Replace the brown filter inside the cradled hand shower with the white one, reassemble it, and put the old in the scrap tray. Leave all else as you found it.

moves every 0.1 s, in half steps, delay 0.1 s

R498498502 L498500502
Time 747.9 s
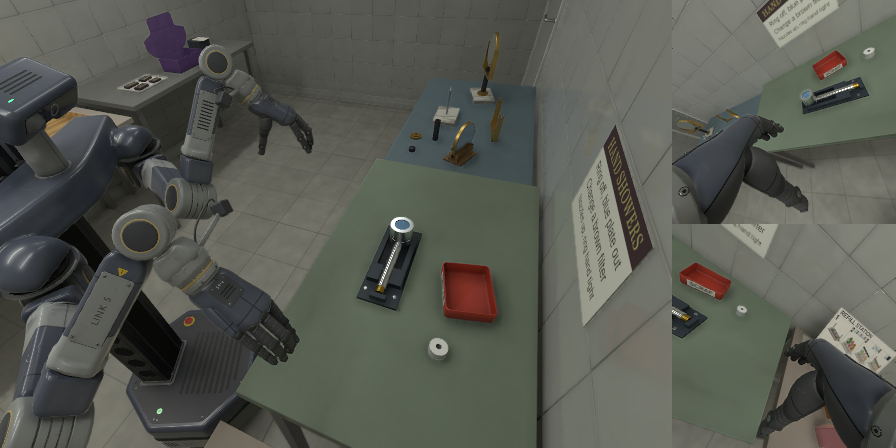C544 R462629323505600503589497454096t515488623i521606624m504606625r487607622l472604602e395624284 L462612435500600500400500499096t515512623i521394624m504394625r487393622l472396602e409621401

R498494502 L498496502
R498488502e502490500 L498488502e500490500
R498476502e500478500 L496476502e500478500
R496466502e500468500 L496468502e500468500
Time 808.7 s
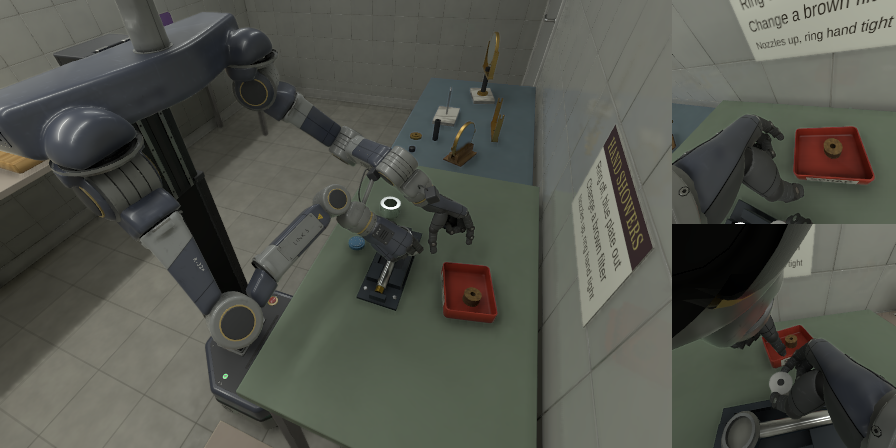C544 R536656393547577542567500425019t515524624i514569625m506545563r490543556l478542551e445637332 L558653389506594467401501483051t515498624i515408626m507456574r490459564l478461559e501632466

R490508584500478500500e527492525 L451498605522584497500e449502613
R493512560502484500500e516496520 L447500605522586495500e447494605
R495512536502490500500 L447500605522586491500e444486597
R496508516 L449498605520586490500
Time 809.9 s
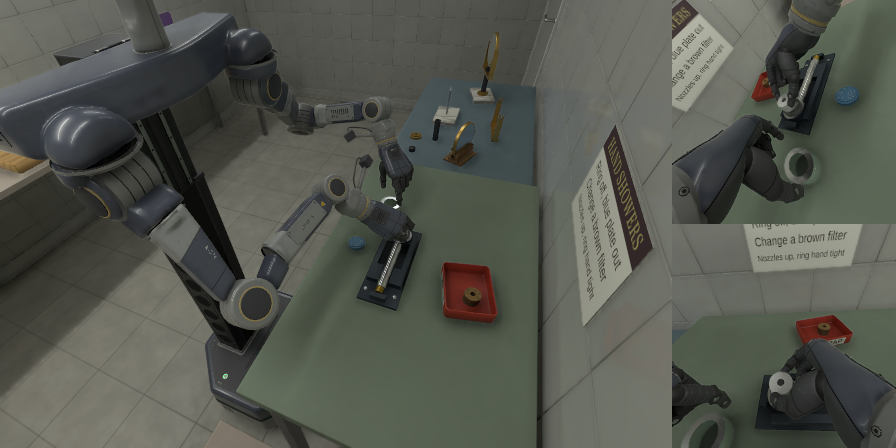C544 R535659412540577549577500436019t515524624i514569625m506545563r490543556l478542551e451636339 L531660445501600499459501591051t515498624i515408626m507456574r490459566l478461559e463631512

hold
L498498500
hold
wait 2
R496500496
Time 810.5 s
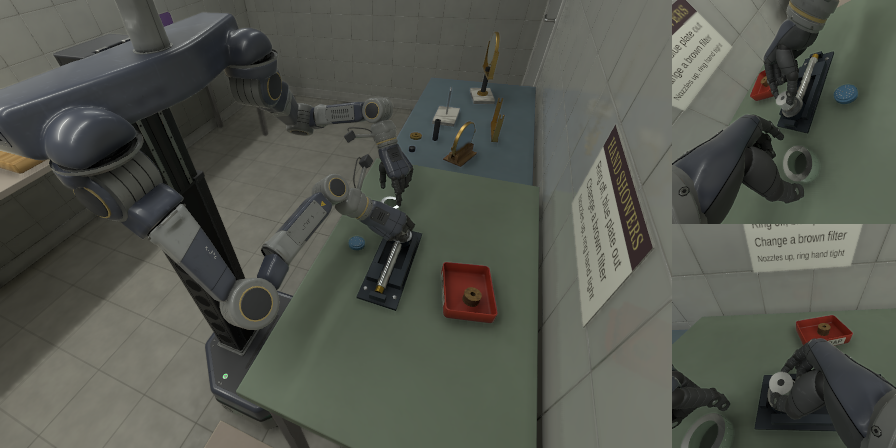C544 R535659412540577549577500436019t515524624i514569625m506545563r490543556l478542551e451636339 L531660445500600500460500591051t515498624i515408626m507456574r490459566l478461559e463632512

hold
hold
hold
Rt502532489i505470489
Rt503533488i506468488
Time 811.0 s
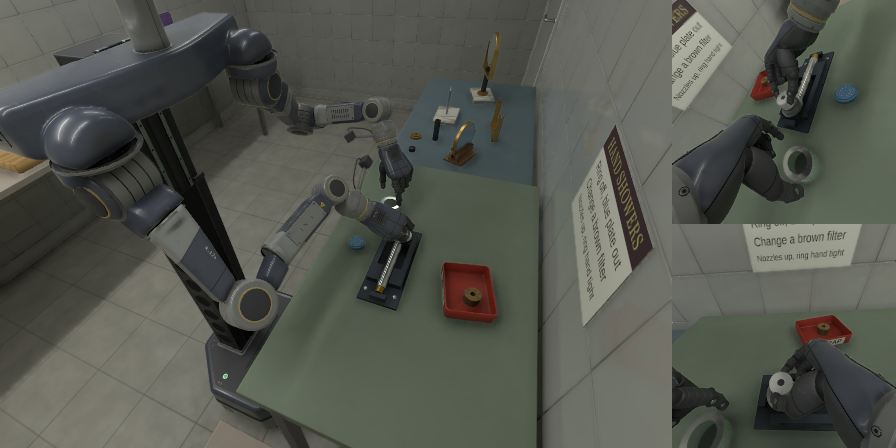C544 R534659411540577549577500436019t515524624i514569625m506545563r490543556l478542551e450636339 L531660445500600500460500591051t515498624i515408626m507456574r490459566l478461559e463632512

R496500498500500498500i506468487
R496502496t504534487
R498506496
R498508498
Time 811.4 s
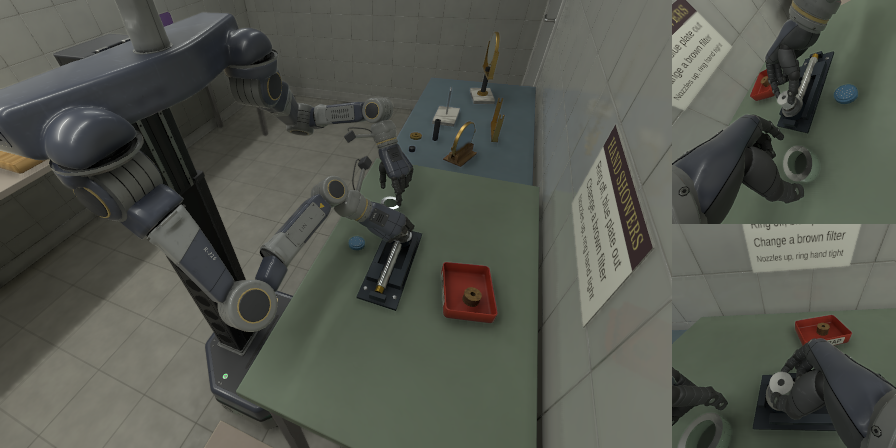C544 R534660411541577549577500436018t514524624i514569625m506545563r490543556l478542551e450636339 L531660445500600500460500591051t515498624i515408626m507456574r490459566l478461559e463632512

R498510498
R498512498
R498516498
R496520498500500500500 L498500498
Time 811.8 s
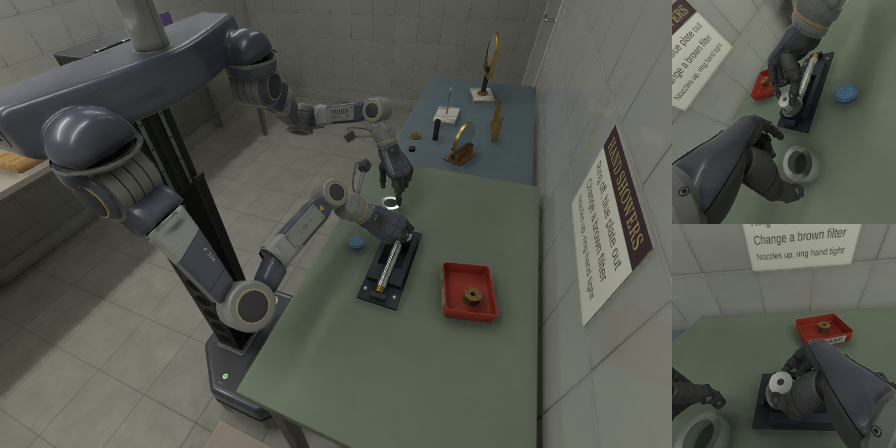C544 R534662411541576549577499437018t515524624i515569625m506545563r490543556l478542551e449637339 L531660445501600500460500591051t515498624i515408626m507456574r490459566l478461559e463632512

R496524496
R496526494
R496522496t499533488
R496522496 L498498498
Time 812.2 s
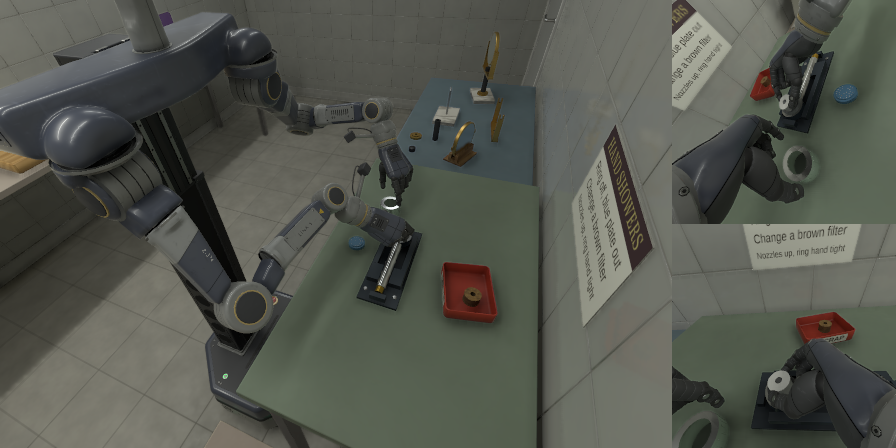C544 R535664411542576550578498437018t520524624i515569625m506545563r490543556l478542551e448638339 L531660445501600500460500591051t515498624i515408626m507456574r490459566l478461559e463632512

R496522498t499533488
R496520498
R496512498e504496498
R494502498
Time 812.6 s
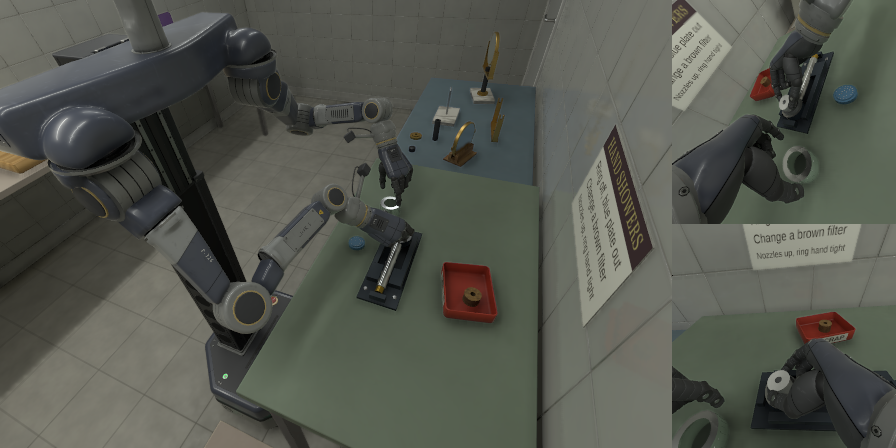C544 R535664411542576550578499437018t520525624i515569625m506545563r490543556l478542551e447638339 L531660445501600500460500591051t515498624i515408626m507456574r490459566l478461559e463632512

R494502498
hold
hold
hold
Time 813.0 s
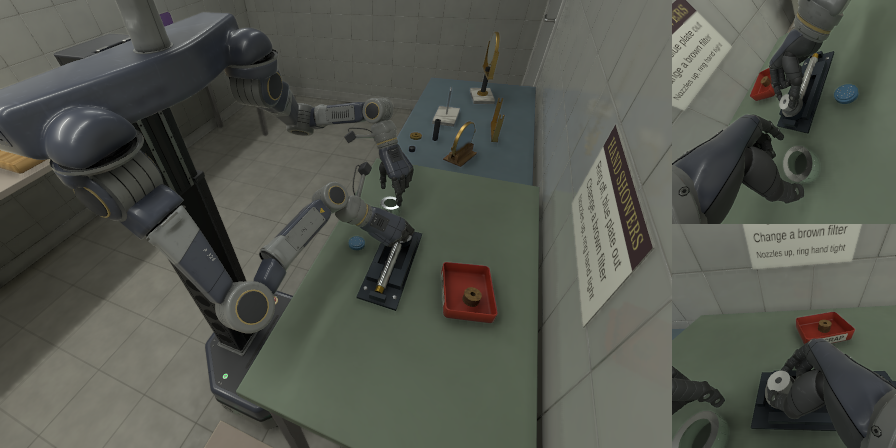C544 R535663411541576550578499437018t520525624i515569625m506545563r490543556l478542551e448638339 L531660445500600500460500591051t515498624i515408626m507456574r490459566l478461559e463632512

R496502498t499531489i505469488
R496502500t499528490i505472490
R498498502t499526492i500473491
R500492504t505525492i494475491
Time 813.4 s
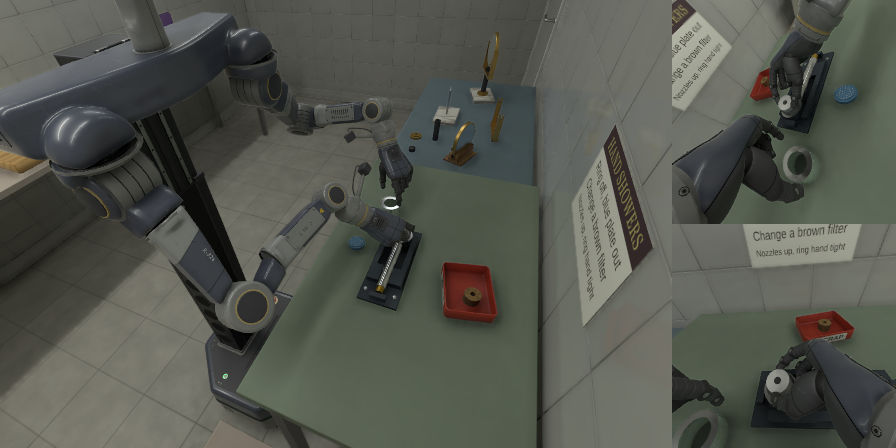C544 R534664411541576550577499437018t514525624i522569626m506545563r490543556l478542551e448638339 L531660445500600500460500591051t515498624i515408626m507456574r490459566l478461559e463632512

R500494504t507524493i500476492
R500496502t506523493i503477493
R498498500
R496502498t502522493i502478493
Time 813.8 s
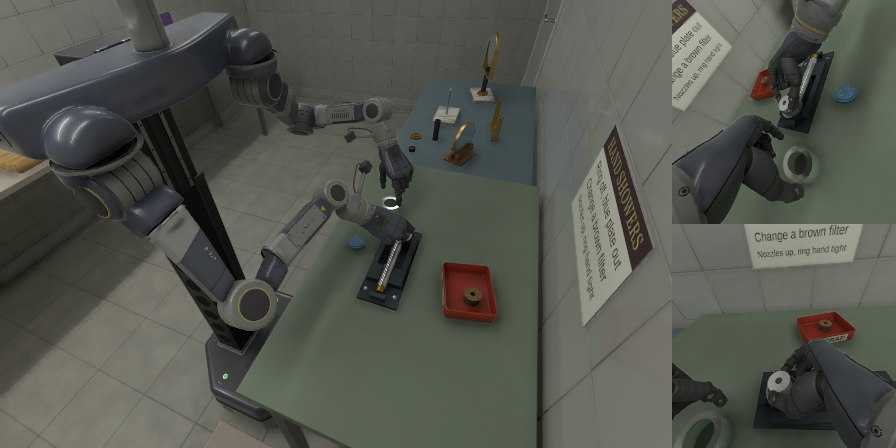C544 R535663412541577549577499437018t520524624i515570625m506545563r490543556l478542551e449637340 L531660445500600500460500591051t515498624i515408626m507456574r490459566l478461559e463632512

R496504498t501522494
R496506498t500521494
R496506498
R496506498
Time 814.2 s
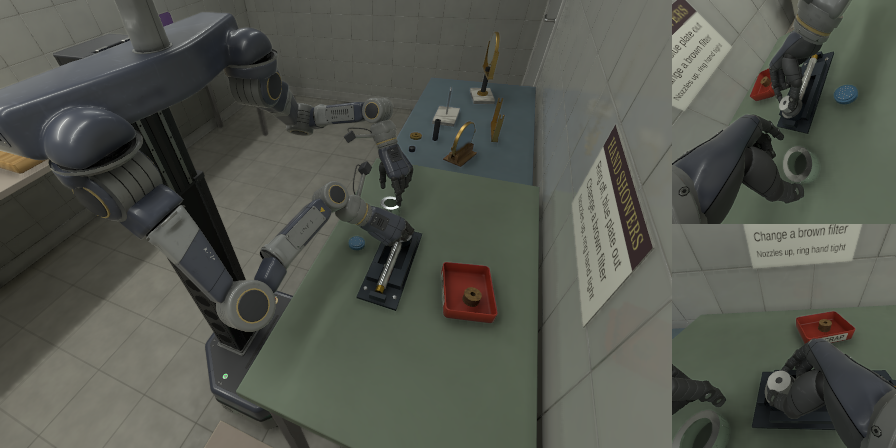C544 R535664412541577549577499437018t521524624i514570625m506545563r490543556l478542551e449637340 L531660445501600500460500591051t515498624i515408626m507456574r490459566l478461559e463632512

hold
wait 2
Rt500511498i502489498
R496500500t500501500i500500501
R496496500t500499500i500502500
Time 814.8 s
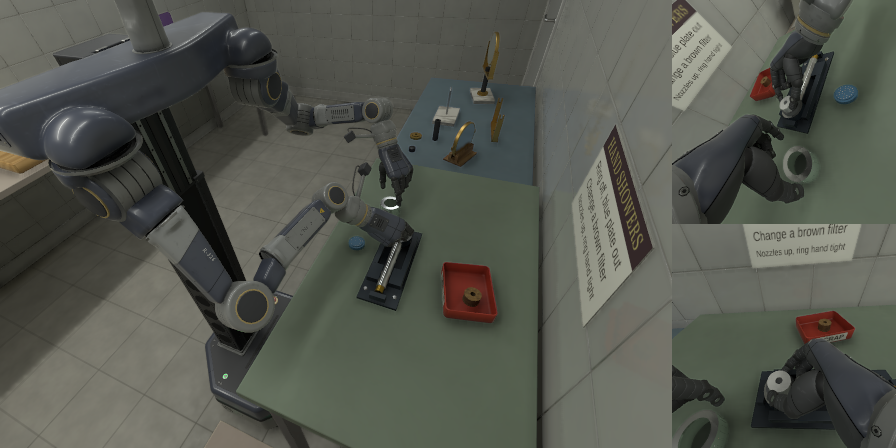C544 R534664411541576549577499437019t521523624i514570625m506545563r490543556l478542551e448638339 L531660445500600500460500591051t515498624i515408626m507456574r490459566l478461559e463632512

R494488500t500498500i500502500
R490476500t500496499i500503499
R486468498t498495500i500504500m500499503r500499502l500499501e506492494
R488472498t497496500i501504500m500499506r500500504l501497503e508490494
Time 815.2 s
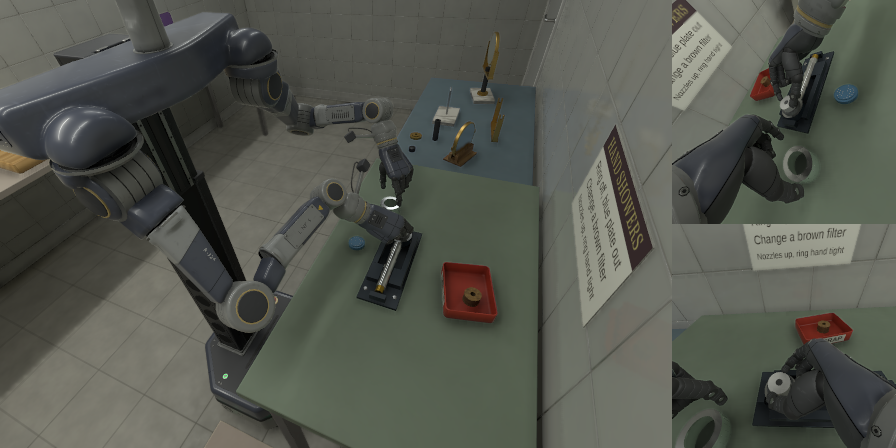C544 R533661412541577549577499437024t521520624i514574625m506545563r490543556l478542551e448638339 L531660445500600500460500591051t515498624i515408626m507456574r490459566l478461559e463632512

R492480498t495504500i501495500m500499511r500497510l501498508
R496490498t496512500i501488500
Ri500488500l500500505
Rt499510500i500490500
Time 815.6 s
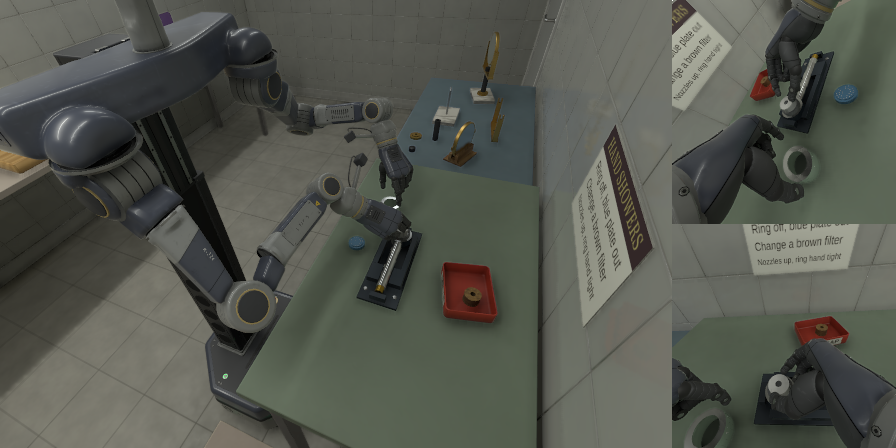C544 R532658412541577549577499437015t516526624i515568626m507543574r490540566l479539559e449636338 L531660445500600500460500591051t515498624i515408626m507456574r490459566l478461559e463632512

Rt499503500
Rt500502500
hold
Rt500504499i501494498m500500499r500500499l500500499
R498502500t500502500i500499500m499500500r500500499l501500500
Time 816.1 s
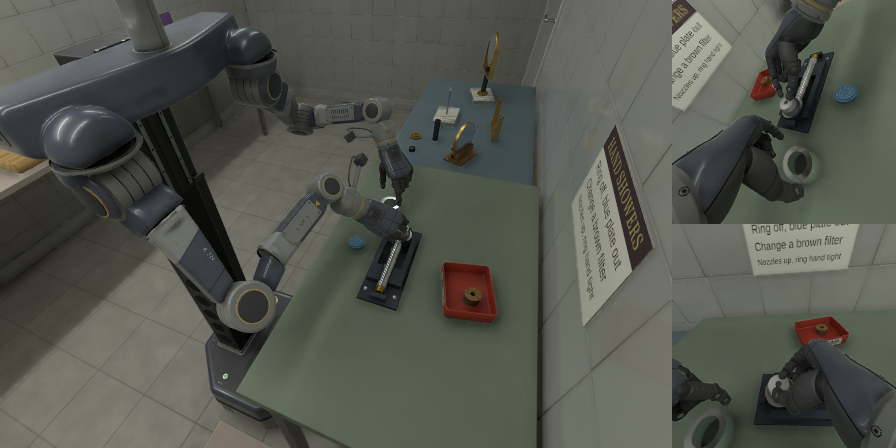C544 R532658412541577549577499437006t515531624i515561626m507544575r490540566l479539560e449636338 L531660445500600500460500591051t515498624i515408626m507456574r490459566l478461559e463632512

R498506500t500504499i501495499m500500499
R496510500t501510497i502490497m500500497r500500498l500501498
R496512498t500500501i500502501m500500501r500500501l500500501
R498514498m500500501r500500501l500500501
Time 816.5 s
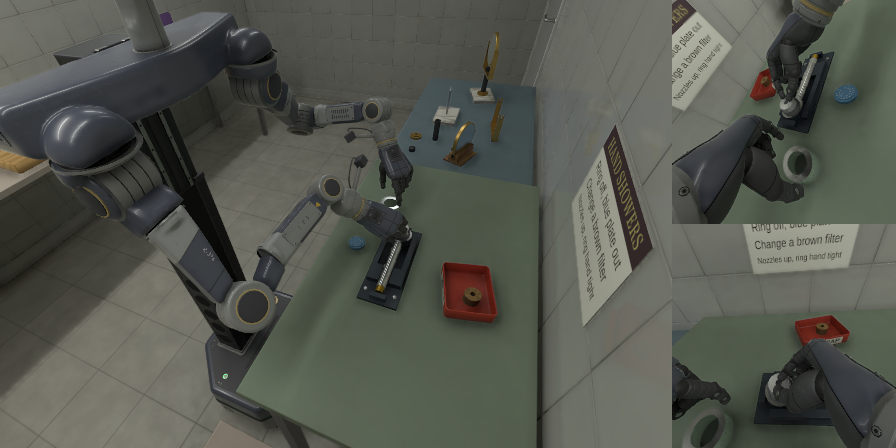C544 R532659412541577549577499437000t515537623i517554624m506544573r490540565l479539559e449637339 L531660445500600500460500591051t515498624i515408626m507456574r490459566l478461559e463632512

R498516498
R496518500i499503500
R496518498i499503500
R498518496i498505501
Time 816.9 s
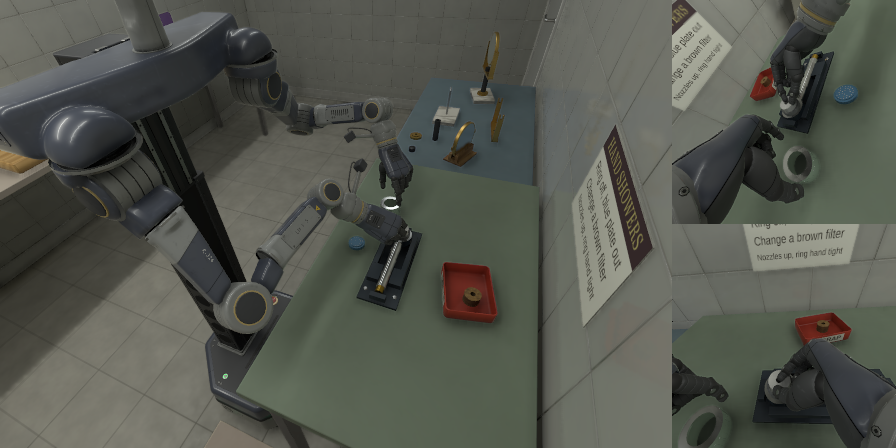C544 R532662412542576550578499437000t516535625i517556625m506544574r490540566l479539560e447638339 L531660445501600500460500591051t515498624i515408626m507456574r490459566l478461559e463631512

R498520496t499498500i498506501
hold
Rt498497500i497507502
R498516496t498493500i497513502
